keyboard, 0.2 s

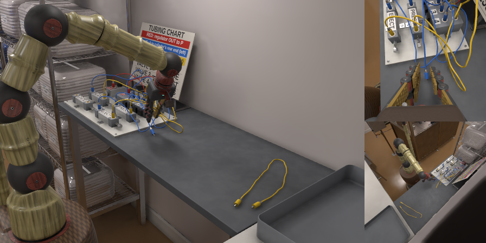R -114 544 1359, -27 84 48, 87 0 48, 24. Camera 635, 0 39 92, 100 0 0

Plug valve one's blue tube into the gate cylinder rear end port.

> a1 f11 w2 q1
